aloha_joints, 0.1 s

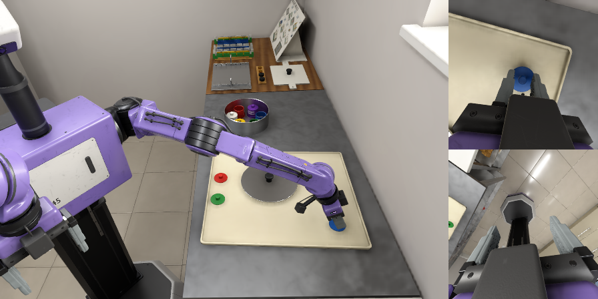R joints 148 39 64 106 97 115 -160, 402 -137 369, 0 0 -100, 0 -100 0, 94. L joints 101 4 -42 53 58 -42 12, 661 534 36, 31 29 -91, 68 -74 0, 32. Torso joints 781. Base. Camera 840 -132 857, -54 54 -64, 74 67 -6
[1.759, 0.077, -0.739, 0.934, 1.018, -0.735, 0.206, 0.34, 2.589, 0.684, 1.125, 1.852, 1.692, 2.004, -2.791, 1.00, 0.781, 0.000, 0.000, 0.000]

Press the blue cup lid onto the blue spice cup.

[1.748, 0.084, -0.732, 0.924, 1.017, -0.728, 0.194, 0.00, 2.589, 0.684, 1.125, 1.853, 1.692, 2.004, -2.791, 1.00, 0.781, 0.000, 0.000, 0.000]
